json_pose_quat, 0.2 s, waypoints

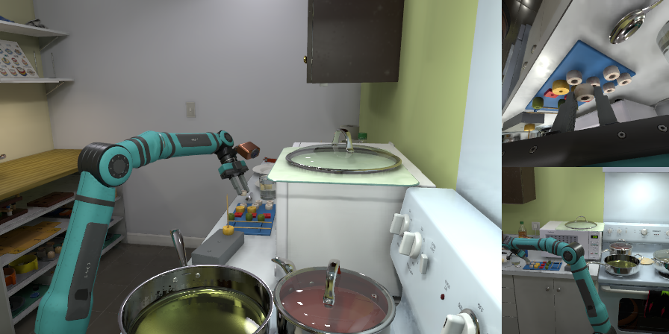R 543 582 70, 42 -45 -79, 73 69 0, 27. Base. Camera 643 -783 491, -5 97 -23, 100 5 -2
{"arm": {"position": [0.543, 0.582, 0.070], "rotation": [0.298, 0.374, 0.869, -0.129], "gripper": 0.027}, "base": [0.000, 0.000, 0.000]}

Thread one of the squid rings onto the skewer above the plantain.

{"arm": {"position": [0.537, 0.481, 0.120], "rotation": [0.303, 0.333, 0.886, -0.111], "gripper": 0.025}, "base": [0.000, -0.001, 0.000]}
